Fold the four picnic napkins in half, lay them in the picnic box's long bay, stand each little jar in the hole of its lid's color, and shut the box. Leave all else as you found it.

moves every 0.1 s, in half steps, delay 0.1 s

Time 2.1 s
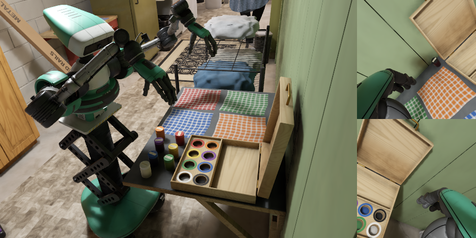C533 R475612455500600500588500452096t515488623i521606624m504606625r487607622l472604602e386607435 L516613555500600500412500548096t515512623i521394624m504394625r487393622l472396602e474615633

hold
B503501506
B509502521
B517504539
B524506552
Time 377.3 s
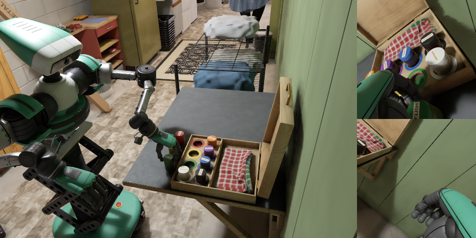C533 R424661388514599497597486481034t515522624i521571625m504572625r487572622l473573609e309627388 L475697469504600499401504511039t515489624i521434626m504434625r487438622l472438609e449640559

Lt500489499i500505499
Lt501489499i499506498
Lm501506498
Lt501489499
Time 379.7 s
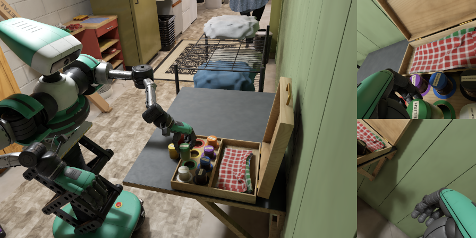C533 R424661388514599497597486481034t515522624i521571625m504572625r487572622l473573609e309626388 L493681467504600501406504466036t515486624i521434625m504435626r488441622l472439609e448632543

L510530497
L504532501
L502524501499500498500
L500516500
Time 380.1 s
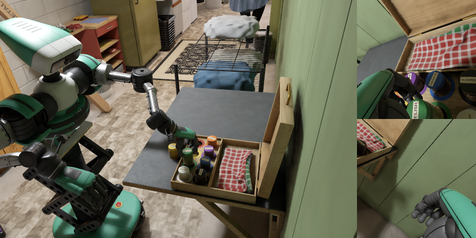C533 R424661388514599497597486481034t515522624i521571625m504572625r487572622l473573609e309626388 L495687466504600502407504463036t515486624i521434625m504435626r488441622l472439609e447636539

hold
hold
L500498500
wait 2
L501498502501500502500
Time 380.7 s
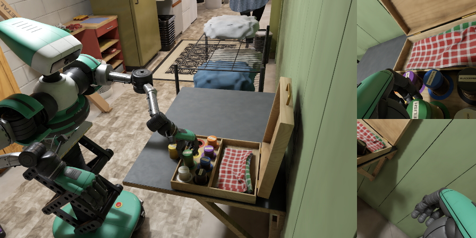C533 R424661388514599497597486481034t515522624i521571625m504572625r487572622l473573609e309626388 L496689466504600502407505463036t515486624i521434625m504435626r488441622l472439609e447637539

L502500501502500506500
L504500501502500508500
L506502500502500508500i500507499m501508497
L504502501
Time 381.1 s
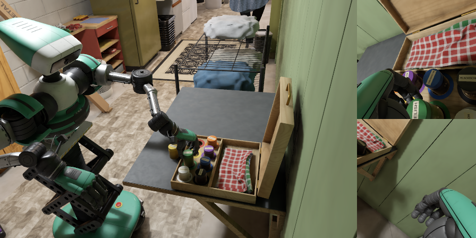C533 R424661388514599497597486481034t515522624i521571625m504572625r487572622l473573609e309626388 L496689466501600503407502463036t515486624i521434625m504435626r488441622l472439609e447637538

L502504501501500502500
L501506502
L500506500
L500506500
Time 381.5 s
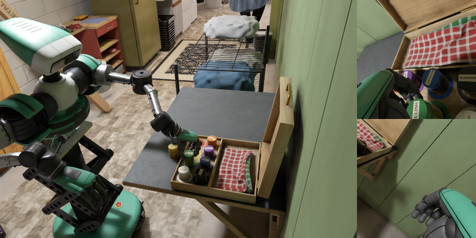C533 R424661388514599497597486481034t515522624i521571625m504572625r487572622l473573609e309626388 L497690466499600503407500463036t515486624i522434626m504435626r488441622l472439609e447637538

L500504500
hold
hold
hold
L498502501
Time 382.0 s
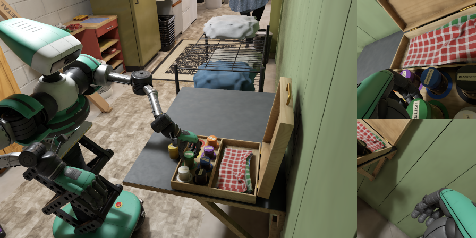C533 R424661388514599497597486481034t515522624i521571625m504572625r487572622l473573609e309626388 L497692466499600503407500463036t515486624i522434626m504435626r488441622l472439609e446638537

L498504501
L500508500
L500508500
L500510500
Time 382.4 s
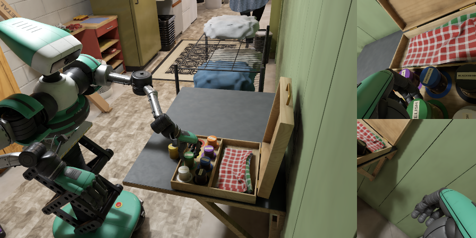C533 R424661388514599497597486481034t515522624i521571625m504572625r487572622l473573609e309626388 L497693466499600503407500463036t515486624i522434626m504435626r488441622l472439609e446638537

L500508500
L500508500
L498506501
hold
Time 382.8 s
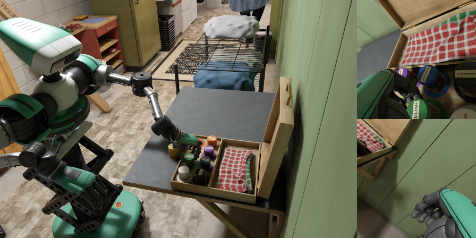C533 R424661388514599497597486481034t515522624i521571625m504572625r487572622l473573609e309626388 L497695466499600503407500463036t515486624i522434626m504435626r488441622l472439609e446639537

hold
hold
Lt500492499i499504499m500504498
Lt500499500i500501500m500501500
Lt500501500i500499500m500499500r500499500l500499500
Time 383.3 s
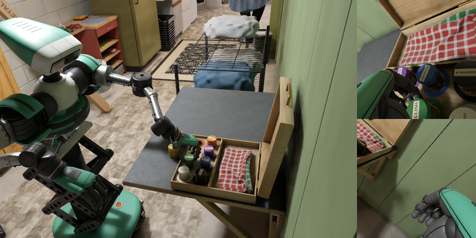C533 R424661388514599497597486481034t515522624i521571625m504572625r487572622l473573609e309626388 L497695466499600503407500463037t515486624i521434626m504434626r488441622l472439609e446640537

Lt500501500i500498500m500498500r500498500l500498500
Lt500502500i500497500m500498500r500497500l500497500
Lt500502500i500497500m500497500r500496500l500496500
Lt500506500i500488500m500488500r500487500l500489500
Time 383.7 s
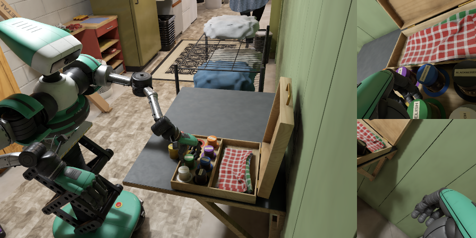C533 R424661388514599497597486481034t515522624i521571625m504572625r487572622l473573609e309626388 L497695466499600503407500463042t515489624i521431626m504432626r488438622l472436609e446640537

L500500500t500507500i500486500m500485500r500482500l500484501
Lt500503500m500488499l499482500
Lt500499500r500489500l500488500
Lt500496500
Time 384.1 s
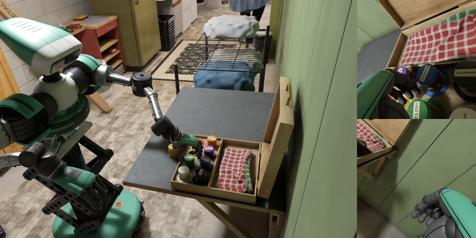C533 R424661388514599497597486481034t515522624i521571625m504572625r487572622l473573609e309626388 L497695466499600503407500463062t515494624i522417626m504417626r487421622l472418610e446640537

Lt500496500l501498500
L500496500
L500490500e502488499
L498480501
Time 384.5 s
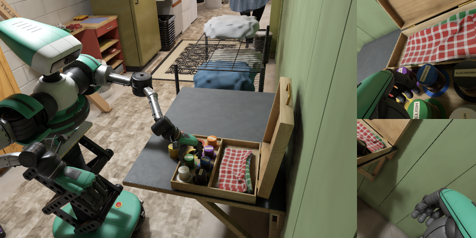C533 R424661388514599497597486481034t515522624i521571625m504572625r487572622l473573609e309626388 L497695466499600503407500463058t515490624i522417626m504416625r487416622l472414609e446640537

L498466501
L493462506500502500500
L487464518500506500500
L471476537500510500500
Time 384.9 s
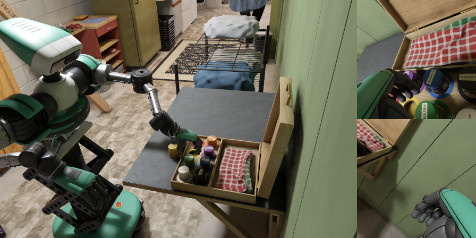C533 R424661388514599497597486481034t515522624i521571625m504572625r487572622l473573609e309626388 L496688467499600503407500464058t515490624i522417626m504416625r487416622l473414609e447636538

L457490554498516499500
L447498568498520499500e513498600
L442502573498520499500e505496605
L448508565498518501500
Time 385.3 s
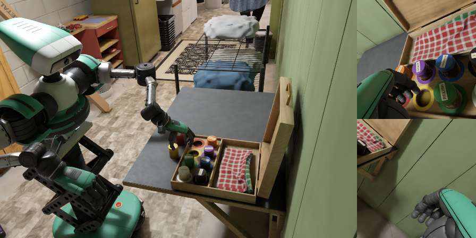C533 R424662388514599497597486481034t515522624i521571625m504572625r487572622l473573609e309626388 L487686479501600502403502476058t515490624i522417626m504416625r487416622l473414609e450635555

L460514549498514501500
L474524533500510500500
L488534516
L495536506
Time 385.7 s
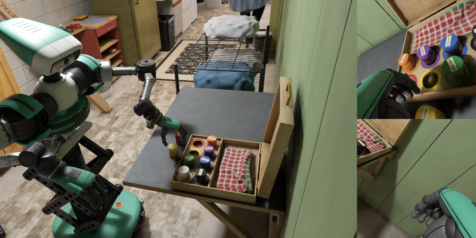C533 R424661388514599497597486481034t515522624i521571625m504572625r487572622l473573609e309627388 L479690488503600500401503485058t515490624i522417626m504416625r487416622l473414609e449636570

L499532502
L498526501
L500518500
L500510500
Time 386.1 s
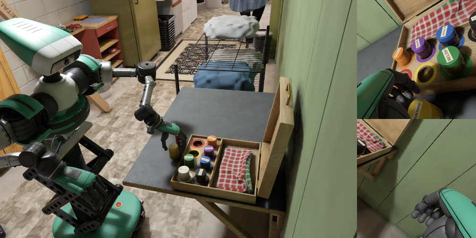C533 R424661388514599497597486481034t515522624i521571625m504572625r487572622l473573609e309627388 L479696488502600500401502485058t515490624i522417626m504416625r487416622l473414609e448640570

hold
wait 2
Lt500495500i499504499m500505500r500505500l500504500
hold
Lt500495500i500505500m500505500r500505500l500504500
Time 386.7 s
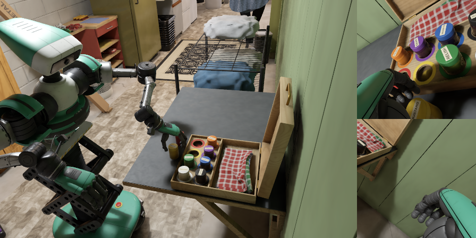C533 R424661388514599497597486481034t515522624i521571625m504572625r487572622l473573609e309627388 L479697488502600500401502485057t515489624i521418626m504417625r487417622l473415609e448640570

Lt500496500i500505500m500505500r500505500l500504500
Lt500501500i500505500m500505500r500505500l500504500
Li500505500m500505500r500505500l500504500
Li500504500m500505500r500506500l500504500
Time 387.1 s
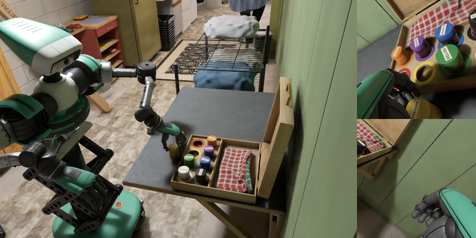C533 R424661388514599497597486481034t515522624i521571625m504572625r487572622l473573609e309627388 L479697488502600500401502485046t515485625i521424625m504424625r487424622l473421609e448640570

Li500504500m500505500r500506500l500504500
Li500505500m500505500r500506500l500504500
Lm500505500r500506500l500504500
Li500504500m500502500r500506500l500504500
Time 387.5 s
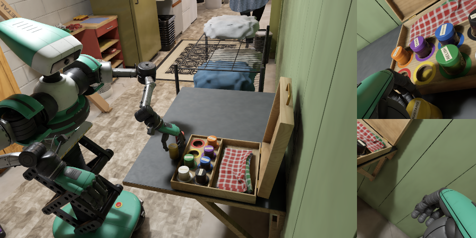C533 R424661388514599497597486481034t515522624i521571625m504572625r487572622l473573609e309627388 L479697488502600500401502485042t515487625i521430625m504430625r487431622l473426609e448640570

Li500505500m500499500r500506500l500504500
Li500505500r500506500l500505500
Lt500492499i500502499m500502499r500501500l500506500
Lt500487499i500503499m500504499
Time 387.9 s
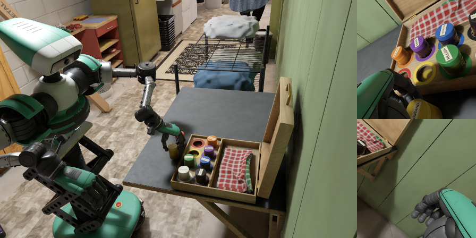C533 R424661388514599497597486481034t515522624i521571625m504572625r487572622l473573609e309627388 L479697488502600500401502485041t515488625i521433626m504431625r487439622l472431609e448640570

Lt501484498i500505498m500505499
Li500507498
Lt501489499m500505499r500501500l500502500
Lm500506499
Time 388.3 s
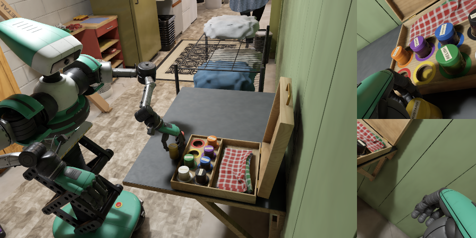C533 R424661388514599497597486481034t515522624i521571625m504572625r487572622l473573609e309627388 L479697488502600501401502485037t515484624i521432625m504432625r487438622l472436609e448640570

Ll500501500
hold
L500496500
L500492500
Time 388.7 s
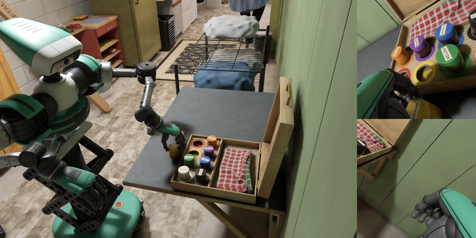C533 R424661388514599497597486481034t515522624i521571625m504572625r487572622l473573609e309627388 L479697488502600500401502485037t515485624i521433625m504433626r487439622l472437609e448640570

L500486500
L500476500
L500466500e502480501
L502454499t500487498e502474501
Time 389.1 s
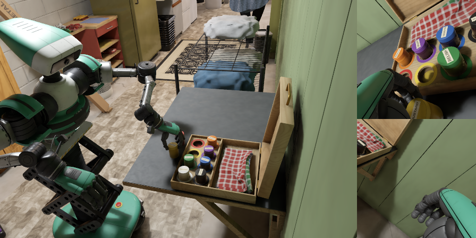C533 R424661388514599497597486481034t515522624i521571625m504572625r487572622l473573609e309627388 L479695488502600501401502485037t516485625i521433625m504433626r487439622l472437609e448639570

L508448498t500486498i499508498e502476499
L518446497500496500500t500484498e503478495
L532458495500490500500i499509498m501506498e504482484
L553470489500484500500e504488470
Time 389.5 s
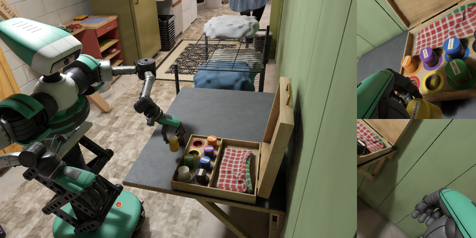C533 R424661388514599497597486481034t515522624i521571625m504572625r487572622l473573609e309626388 L481685488502600500401502484037t515484624i521433625m504433626r487439622l472437609e449634570

L566486485500480500500e504494457
L575496485500476500500e504498449
L567508487499480498500e503502453
L550516492499486498500
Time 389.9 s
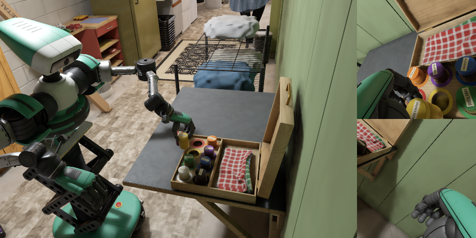C533 R424662388514599497597486481034t515522624i521571625m504572625r487572622l473573609e309626388 L494681485501600501405501470037t515484625i521433625m504433626r487439622l472437609e450633562

L530524495501492498500
L514530498
L504528499499498498500
L500520500
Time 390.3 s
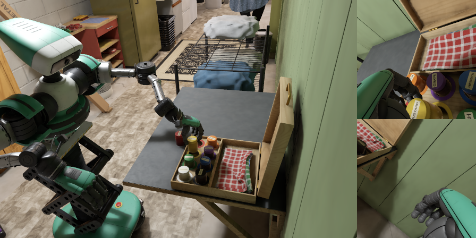C533 R424661388514599497597486481034t515522624i521571625m504572625r487572622l473573609e309627388 L501686484502600502407502463037t515484625i521433625m504433626r487439622l472437609e450635556

L500510500
hold
hold
hold
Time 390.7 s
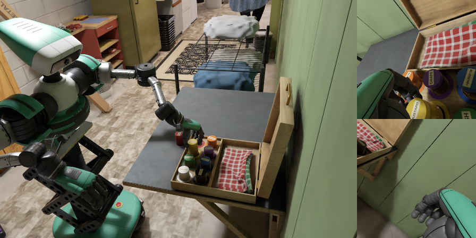C533 R424661388514599497597486481034t515522624i521571625m504572625r487572622l473573609e309627388 L501689484502600501407502463037t515484625i521433625m504433626r487439622l472437609e450636556

L502500499501500502500
L502500499502500506500
L502502499504500505500
L502504499504500505500
L502506499
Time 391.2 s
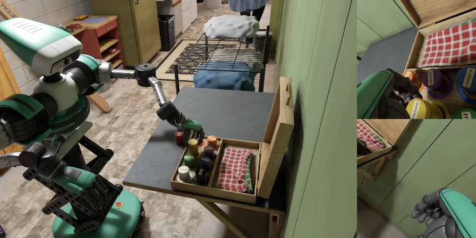C533 R424661388514599497597486481034t515522624i521571625m504572625r487572622l473573609e309627388 L502689484499600502407500463037t515484625i521433625m504433626r487439622l472437609e450636555

L500506500
L501504502
L501502502
hold
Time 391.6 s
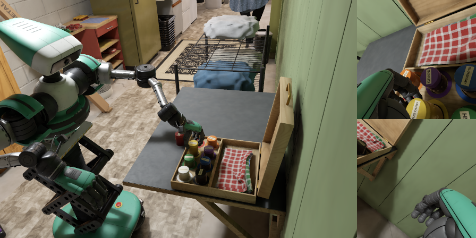C533 R424661388514599497597486481034t515522624i521571625m504572625r487572622l473573609e309627388 L502691484498600503407499463037t515484625i521433625m504433626r487439622l472437609e449637554

L500500500
hold
hold
L498500501t501484497m500507497
L498504501
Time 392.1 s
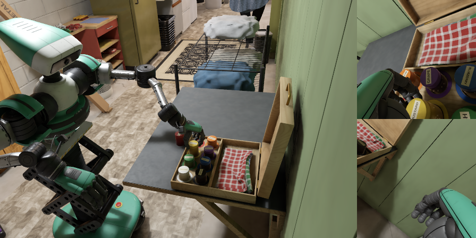C533 R424661388514599497597486481034t515522624i521571625m504572625r487572622l473573609e309627388 L502691484498600503407499463037t515484625i521433625m504433626r487439622l472437609e449637554

L500508500
L500510500
L500510500
L498508501
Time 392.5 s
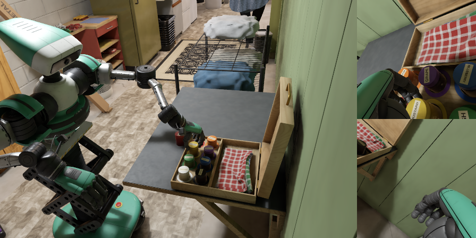C533 R424661388514599497597486481034t515522624i521571625m504572625r487572622l473573609e309627388 L502693484498600503407499463036t515484624i521433625m504433625r487439622l472437609e449638554

L498506501
L500506500
hold
hold
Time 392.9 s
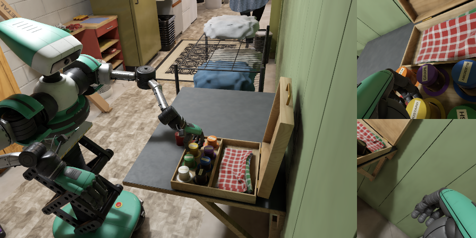C533 R424661388514599497597486481034t515522624i521571625m504572625r487572622l473573609e309627388 L502695484498600503407499463036t515484624i521433625m504433625r487439622l472437609e449639554

hold
L498498501t500492499i500504499m500504499
Lt500501500i500501500m500501500
Li500499500m500499500r500499500l500499500
Lt500501500i500498500m500498500r500498500l500498500
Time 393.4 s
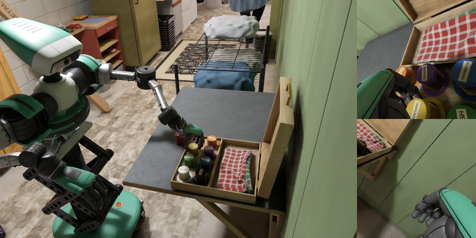C533 R424661388514599497597486481034t515522624i521571625m504572625r487572622l473573609e309627388 L502695484498600503407499463039t515486624i521432625m504432626r487439622l472437609e449639554

Lt500501500i500497500m500497500r500497500l500497500
Lt500502500i500497500m500497500r500496500l500496500
Lt500506500i500489500m500489500r500488500l501489500
Lt500506500i500488500m500487500r500483500l500483500
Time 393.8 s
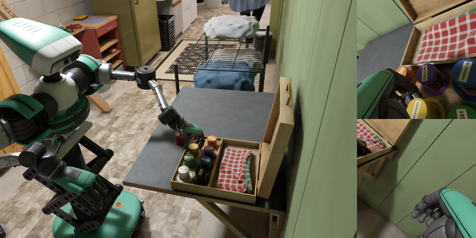C533 R424661388514599497597486481034t515522624i521571625m504572625r487572622l473573609e309627388 L502695484498600503407499463044t515488624i521428626m504429626r487435622l472433610e449639554

Lt500503500l500485500
Lt500499500r500489499
Ll500495499
Lt500498500r500497500
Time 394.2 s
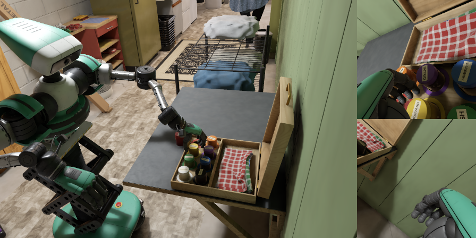C533 R424661388514599497597486481034t515522624i521571625m504572625r487572622l473573609e309627388 L502695484498600503407499463059t515491624i521417626m503417626r487418622l473416610e449639554

L500496500
L500492500
L500482500
L498470501
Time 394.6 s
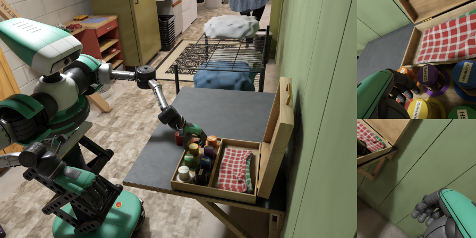C533 R424661388514599497597486481034t515522624i521571625m504572625r487572622l473573609e309627388 L502694484498600503407499463058t515490624i521417626m503416626r487416622l473414609e449639554

L495464506e502478508
L490466515
L482474532499502498500
L469488553498502499500
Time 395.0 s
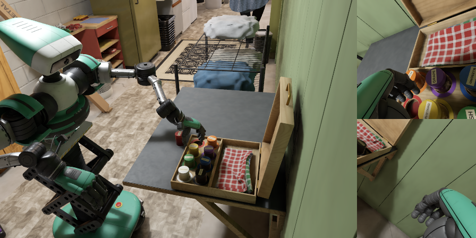C533 R424661388514599497597486481034t515522624i521571625m504572625r487572622l473573609e309626388 L500687486498600503407500463058t515490624i521417626m503416626r487416622l473414609e450635556

L464496569498502499500
L461500574498504501500
L459502574498504501500
L459504572e480496581
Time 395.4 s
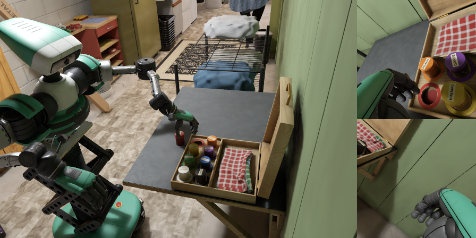C533 R424661388514599497597486481034t515522624i521571625m504572625r487572622l473573609e309626388 L493686500500600501406501465058t515490624i521417626m503416626r487416622l473414609e448635572

L466510562500502500500
L477518544
L486526525500500500500
L495530510
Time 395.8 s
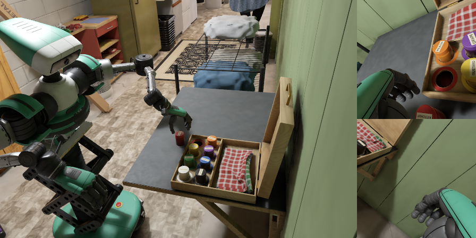C533 R424661388514599497597486481034t515522624i521571625m504572625r487572622l473573609e309626388 L487689511501600501406501466058t515490624i521417626m503416626r487416622l473414609e444635586

L499532502
L498530501
L498524501
L500516500
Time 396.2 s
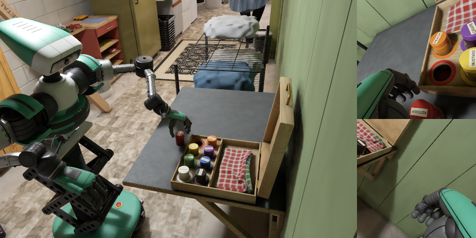C533 R424661388514599497597486481034t515522624i521571625m504572625r487572622l473573609e309626388 L486695512501600500406501466058t515490624i521417626m503416626r487416622l473414609e443638587

L500510500
hold
hold
hold
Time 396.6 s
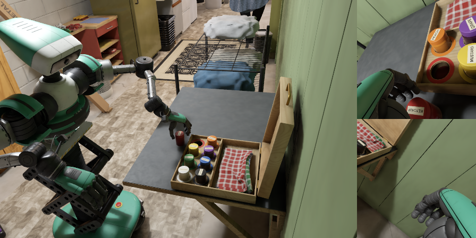C533 R424661388514599497597486481034t515522624i521571625m504572625r487572622l473573609e309626388 L486697512501600500406501466058t515490624i521417626m503416626r487416622l473414609e443639587

Lt500495500i500505500m501506500r500505500l500506500
hold
Lt500495500i500505500m500506499r500505500l500506500
Lt500496500i500505500m500506499r500505500l500506500
Lt500496500i500505500m500506500r500505500l500506500
